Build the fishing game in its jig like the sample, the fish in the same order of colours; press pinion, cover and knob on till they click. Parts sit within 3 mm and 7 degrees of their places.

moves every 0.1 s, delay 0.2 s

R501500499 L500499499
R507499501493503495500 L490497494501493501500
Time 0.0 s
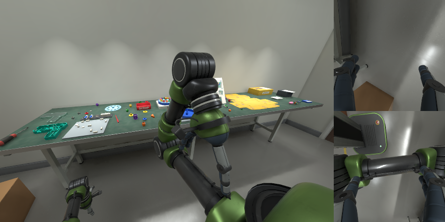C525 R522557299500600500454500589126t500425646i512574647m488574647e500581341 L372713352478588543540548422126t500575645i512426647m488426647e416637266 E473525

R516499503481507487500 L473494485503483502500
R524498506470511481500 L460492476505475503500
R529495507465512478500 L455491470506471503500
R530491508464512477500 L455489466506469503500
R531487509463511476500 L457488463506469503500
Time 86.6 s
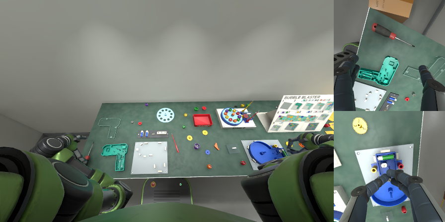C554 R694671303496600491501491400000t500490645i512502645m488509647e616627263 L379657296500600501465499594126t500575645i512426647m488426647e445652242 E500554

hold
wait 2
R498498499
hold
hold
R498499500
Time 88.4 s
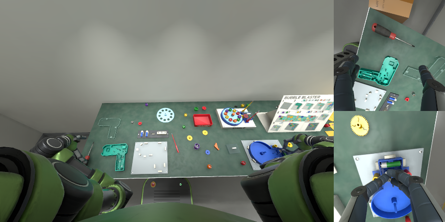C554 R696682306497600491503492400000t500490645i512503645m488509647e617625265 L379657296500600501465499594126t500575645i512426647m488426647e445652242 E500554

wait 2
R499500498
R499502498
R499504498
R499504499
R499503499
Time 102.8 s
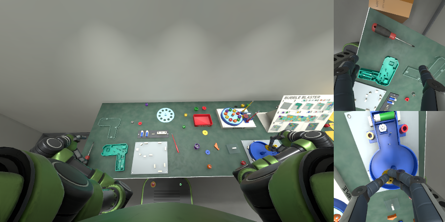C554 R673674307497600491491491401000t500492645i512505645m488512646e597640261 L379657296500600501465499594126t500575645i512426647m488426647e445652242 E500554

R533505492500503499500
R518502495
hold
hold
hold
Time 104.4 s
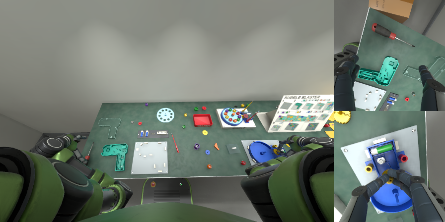C554 R686682304497600491486491402000t500492645i512505645m488512646e605635262 L379657296500600501465499594126t500575645i512426647m488426647e445652242 E500554

hold
hold
R498498499
hold
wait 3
R500501500
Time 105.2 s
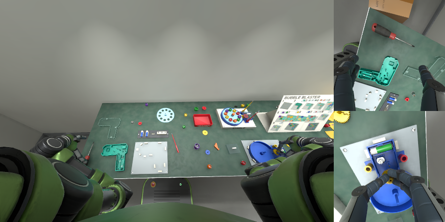C554 R686682304497600491485491402000t500492645i512505645m488512646e605636261 L379657296500600501465499594126t500575645i512426647m488426647e445652242 E500554

R500502500
R500504499
R499504499
R499503499
hold
hold
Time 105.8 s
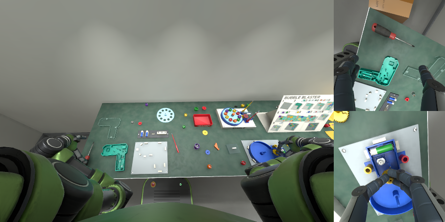C554 R686684304497600491485491402000t500492645i512505645m488512646e605636261 L379657296500600501465499594126t500575645i512426647m488426647e445652242 E500554

hold
R499503499
R499507499
R499510499
R500510499
R500508499
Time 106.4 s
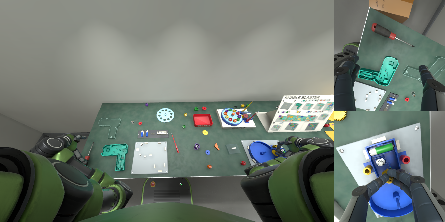C554 R686686304497600491485491402000t500492645i512504644m488512646e605636261 L379657296500600501465499594126t500575645i512426647m488426647e445652242 E500554

Rt500502499i500502501m500494498
hold
hold
Ri500501500m500495498
Rt500501500m500498499
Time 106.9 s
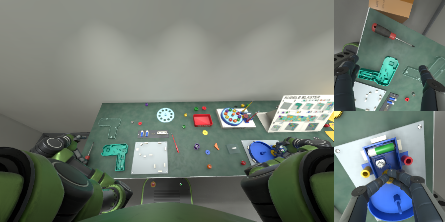C554 R686688304497600491485491402000t500491645i512504644m488512647e604636261 L379657296500600501465499594126t500575645i512426647m488426647e445652242 E500554

Rt500499500m500501500
Rt500498500i500503500m500502500
Rt500496500i500504501m500503500
Ri500504501m500503500
Ri500504501m500502500
Ri500504501m500498500
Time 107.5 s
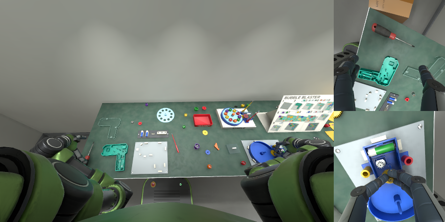C554 R686688304497600491485491402005t500489645i512506644m488515647e604636261 L379657296500600501465499594126t500575645i512426647m488426647e445652242 E500554

Ri500504501
Ri500504501
Ri500504501
hold
hold
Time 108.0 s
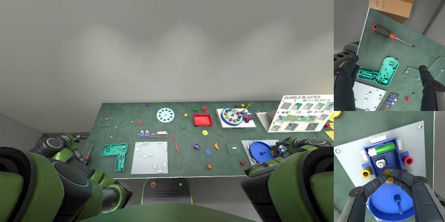C554 R686688304497600491485491402008t500487645i512510645m488514647e604636261 L379657296500600501465499594126t500575645i512426647m488426647e445652242 E500554

hold
R499489499t500491500i500508501m500507500
R498478500t500482500i500517501m500518499
R496465502501499500500t500482500i500518501m500518499
R491459507501497500500t500488500i500513501m500512500
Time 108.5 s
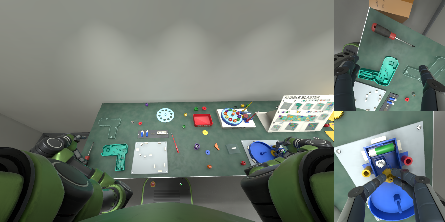C554 R686685304497600491485491402023t500479646i512518646m488520647e604636261 L379657296500600501465499594126t500575645i512426647m488426647e445652242 E500554

R478462519500496500500i500507500
R466470531500494500500
R456480539500493500500i500502500
R453485542501492500500
R451489543501492500500
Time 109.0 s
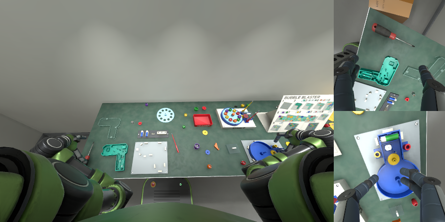C554 R676671313498600492492491401047t500467646i512531646m488532647e601637265 L379657296500600501465499594126t500575645i512426647m488426647e445652242 E500554

R452489544501491500500
R451490544501491500500
R452490544502490500500
R452492544502490501500
R452493544502490501500
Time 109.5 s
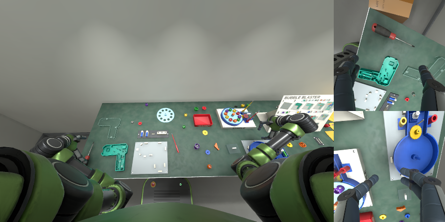C554 R655667333500600493506493400047t500467646i512532646m488532647e592640271 L379657296500600501465499594126t500575645i512426647m488426647e445652242 E500554

R451495544501490500500
R451496544501490500500
R451498544502489500500
R452499544502489501500
R452502544502489501500
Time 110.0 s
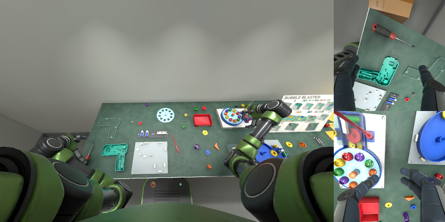C554 R633665352501600494521494402047t500467646i512532646m488532647e585640277 L379657296500600501465499594126t500575645i512426647m488426647e445652242 E500554

R452504544502490501500
R452506544501490500500
R452507544502490500500
R452508544502490500500
R452509544502491501500
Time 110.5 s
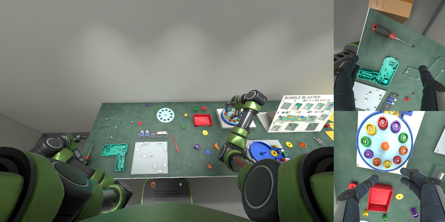C554 R612667372501600496537496407047t500467646i512532646m488532647e579638286 L379657296500600501465499594126t500575645i512426647m488426647e445652242 E500554

R452508544501492500500
R452509544501492500500
R454509542501493500500
R457508539502494501500
R465506531502495501500
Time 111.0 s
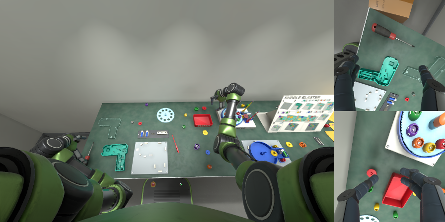C554 R591671391501600497548497412047t500467646i512532646m488532647e573633297 L380657295500600501465499594126t500575645i512426647m488426647e445652242 E500554

R474504523
R485502513501498500500
hold
hold
hold
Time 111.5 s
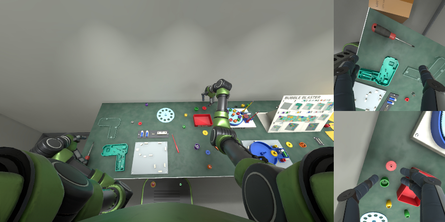C554 R580673401501600498552498415047t500467646i512532646m488532647e570628303 L380657295500600501465499594126t500575645i512426647m488426647e445652241 E500554

hold
hold
R501499499
hold
R501499499
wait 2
R502509497
R503518496
R503527494
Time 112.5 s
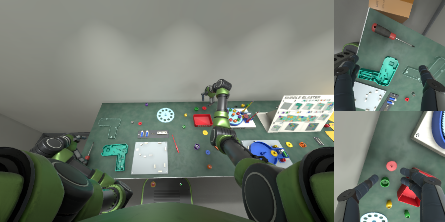C554 R581673401501600499552498415047t500467646i512532646m488532647e570629303 L380657295500600501465499594126t500575645i512426647m488426647e445652242 E500554

R503529495
R502528496
R502526497
R501522498
R500518498
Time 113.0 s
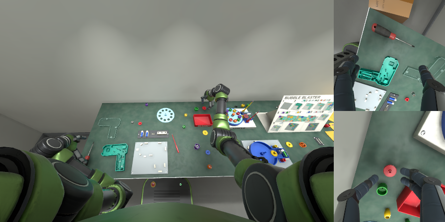C554 R582685400501600498552498415047t500467646i512532646m488532647e570630301 L380657295500600501465499594126t500575645i512426647m488426647e445652242 E500554

R500511499
hold
hold
hold
Rt500504500i500496500m500496500
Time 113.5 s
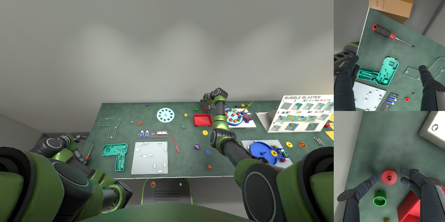C554 R582691399501600498552498415047t500467646i512532646m488532647e570630301 L380657295500600501465499594126t500575645i512426647m488426647e445652242 E500554

Rt500505500i500495500m500495500
Rt500505500m500495500
Rt500505500i500495500m500495500
Rt500505500i500495500m500495500
Rt500505500i500495500m500495500
Rt500505500i500495500m500495500
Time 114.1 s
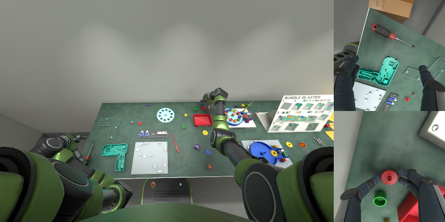C554 R582691399501600498552498415033t500475646i512525646m488525647e570630301 L380657295500600501465499594126t500575645i512426647m488426647e445652242 E500554

Rt500505500i500495500m500495500
Rt500501500i500500501m500499500
Rt500504498i500498499m500497499
Rt500507497i500495498m500494498
Rt500510497i500493498m500492498
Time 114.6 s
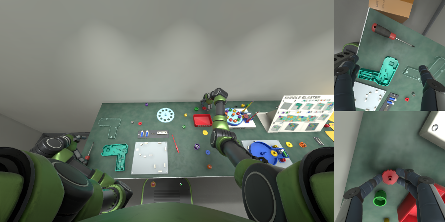C554 R582691399501600498552498415028t500477646i512522647m488523647e570630301 L380657295500600501465499594126t500575645i512426647m488426647e445652242 E500554

Rt500509497
Rm500492498
Rt500508498
Ri500493498
hold
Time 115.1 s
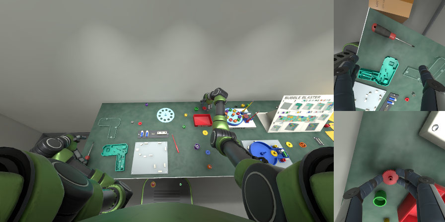C554 R582691399501600498552498415026t500479645i512522647m488523647e570630301 L380657295500600501465499594126t500575645i512426647m488426647e445652242 E500554

hold
R500487499
R502474497
R510461490500501500500
R519456481500502500500
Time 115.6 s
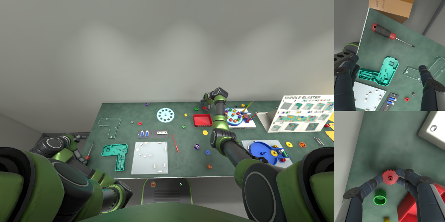C554 R582688399501600499552498415027t500478645i512521647m488522647e570630301 L380657295500600501465499594126t500575645i512426647m488426647e445652241 E500554

R531459471500504500500
R540466463500504500500
R545473458499505500500
R546475457499505500500
R546475457499505500500
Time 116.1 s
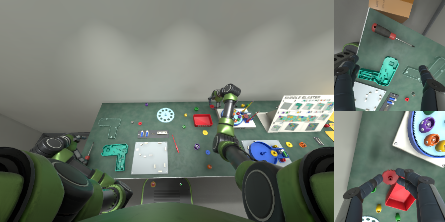C554 R596672387501600499548499412027t500478645i512521647m488522647e574635293 L380657295500600501465499594126t500575645i512426647m488426647e445652242 E500554

R546475457499505500500
R547475457500506500500
R546477457500506500500
R547479456500506500500
R548482456499506500500
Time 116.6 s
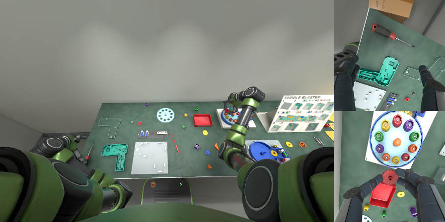C554 R616661369500600499540499409027t500478645i512521647m488522647e581638285 L379657296500600501465499594126t500575645i512426647m488426647e445652242 E500554

R548486455499506500500
R548490455499506500500
R549495454499506500500
R549500454500506500500
R549505454500507500500
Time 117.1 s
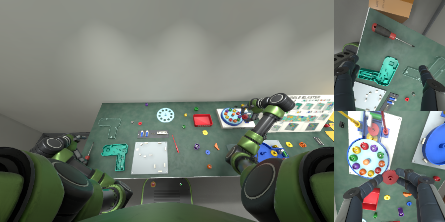C554 R638656350500600499532499405027t500478645i512521647m488522647e590638279 L379657296500600501465499594126t500575645i512426647m488426647e445652242 E500554

R548509455500506499500
R548514455499506499500
R547517456499506499500
R547519456500506500500
R547519456500506500500
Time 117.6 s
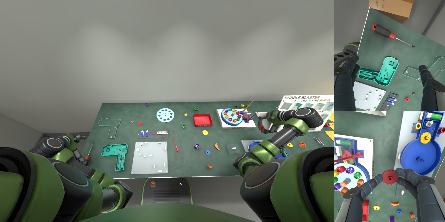C554 R660660331500600498523498403027t500478645i512521647m488522647e597637271 L379657296500600501465499594126t500575645i512426647m488426647e445652242 E500554

R546519456500505500500
R546519456500505499500
R545518458500504499500
R542517460500504499500
R534514467
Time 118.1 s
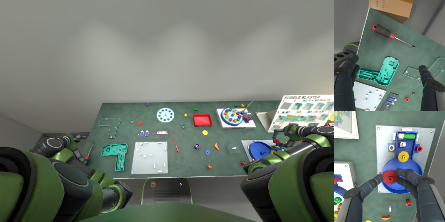C554 R680669312500600499515499401026t500478645i512521647m488522647e606634264 L379657296500600501465499594126t500575645i512426647m488426647e445652242 E500554

R524510475500502499500
R513505486
R505501493
hold
hold
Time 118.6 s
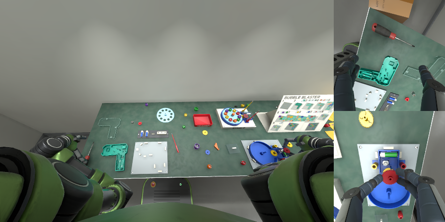C554 R691674303500600499512499401026t500478645i512521647m488522647e612631261 L379657296500600501465499594126t500575645i512426647m488426647e445652242 E500554

hold
hold
hold
R498499500
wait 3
R498504497
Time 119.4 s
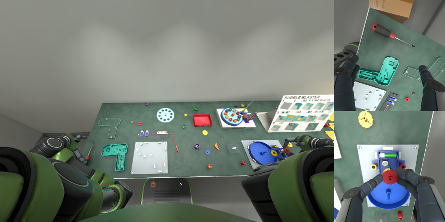C554 R691674303500600498512498401026t500478645i512521647m488522647e611631261 L379657296500600501465499594126t500575645i512426647m488426647e445652242 E500554

R498510496
R498514496
R499513498
R499508499
R499503499500501500500
hold
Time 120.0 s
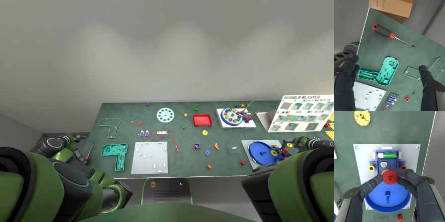C554 R691679302500600498512498401026t500478645i512521647m488522647e611632260 L379657296500600501465499594126t500575645i512426647m488426647e445652242 E500554

hold
R499499499
hold
R499501499
R499503499
R499504499
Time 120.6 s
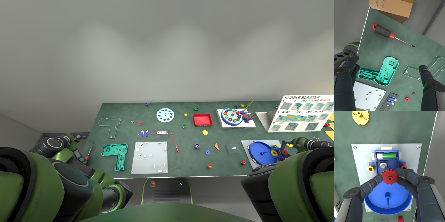C554 R691679302500600498511498401026t500478645i512521647m488522647e610632260 L379657296500600501465499594126t500575645i512426647m488426647e445652242 E500554

R499504499
hold
hold
hold
R499504499
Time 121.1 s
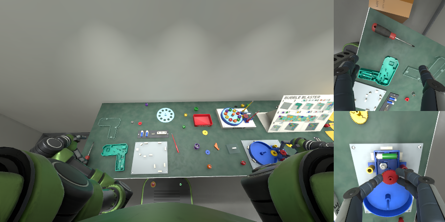C554 R690681302500600498511498401026t500478645i512521647m488522647e610632260 L379657296500600501465499594126t500575645i512426647m488426647e445652242 E500554

R499509499
R499513499
R499512499
R499508499t500507498m500492497
hold
hold
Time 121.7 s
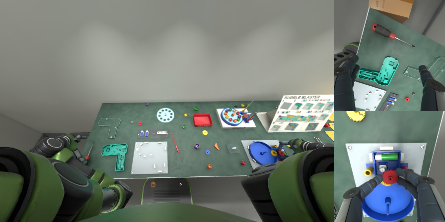C554 R690686302500600498511498401026t500478645i512521647m488522647e610632260 L379657296500600501465499594126t500575645i512426647m488426647e445652242 E500554

hold
Rt500505498i500495498m500494498
Rt500502500i500498500m500498500
Rt500499500i500501500m500501500
Rt500498500i500503500m500502500
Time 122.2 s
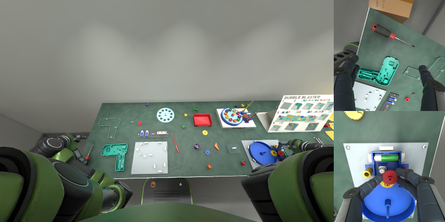C554 R690686302500600498511498401027t500477645i512521646m488522646e610632260 L379657296500600501465499594126t500575645i512426647m488426647e445652242 E500554

Rt500497500i500504500m500503500
Rm500503500
Rt500498500i500503500m500502500
Rt500498500
hold
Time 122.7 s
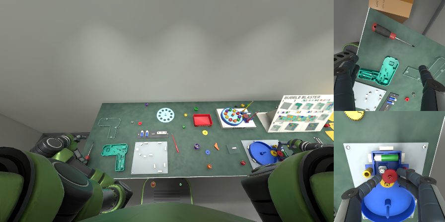C554 R690686302500600498511498401035t500474646i512525647m488526647e610632260 L379657296500600501465499594126t500575645i512426647m488426647e445652242 E500554

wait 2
R499489499t500505500i500495500m500495500
R499479500
R495466500t500505500i500495500m500495500
R488461501499500500500t500501500i500499500m500499500
R471466503t500504498i500497499m500497499
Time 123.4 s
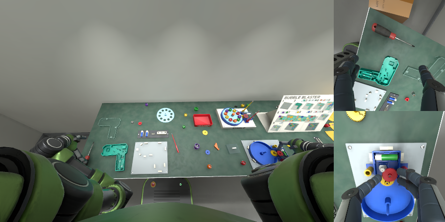C554 R690682302500600498511498401029t500477646i512523646m488522647e610632260 L379657296500600501465499594126t500575645i512426647m488426647e445652242 E500554

R454476505498501500500t500502500i500497500m500498500
R440488506t500503500i500498500m500498500
R435494507498501501500t500505499i500497499m500497499
R434498507498501501500t500499500i500501500m500501500
R434499508498502501500t500499501i500500501m500500501
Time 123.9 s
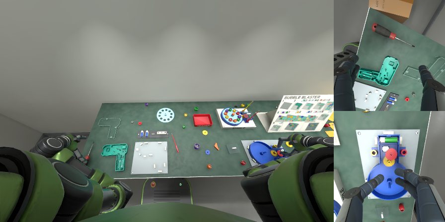C554 R674671304501600496511496401022t500480645i512519646m488519646e596641259 L379657296500600501465499594126t500575645i512426647m488426647e445652242 E500554

R435500508t500498501m500501501
R435500508498502500500
R435499507
R435499507498501500500
R438499507
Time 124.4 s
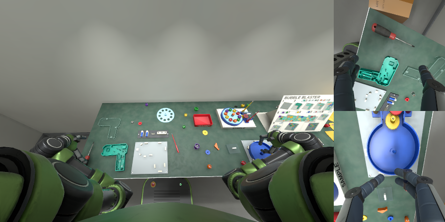C554 R646671308501600493508493401022t500480645i512519647m488519647e575649255 L379657296500600501465499594126t500575645i512426647m488426647e445652242 E500554

R442500507499501501500
R453499505499501501500
R465500503
R481499501
R492500500
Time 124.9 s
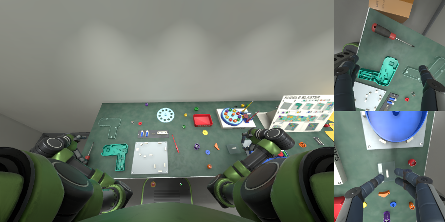C554 R621671310501600491507491401022t500480645i512519647m488519647e561652248 L380657296500600501465499594126t500575645i512426647m488426647e445652242 E500554

hold
hold
hold
hold
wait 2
R501500499
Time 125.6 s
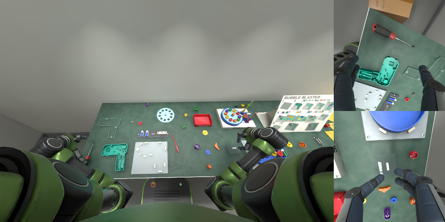C554 R617671311500600491507491401022t500480645i512519647m488519647e560652247 L380657296500600501465499594126t500575645i512426647m488426647e445652242 E500554

hold
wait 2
R500509499500499500500
R500519498
R499527498500498500500
R500529498500498500500
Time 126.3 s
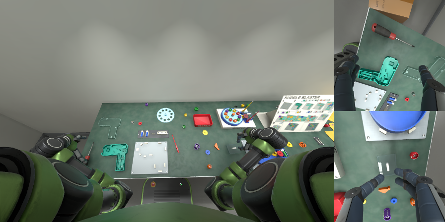C554 R618674311500600491508491401022t500480645i512519647m488519647e559652247 L380657296500600501465499594126t500575645i512426647m488426647e445652242 E500554

R500528499
R500526499
R500522499501499499500
R500518499
R499512499
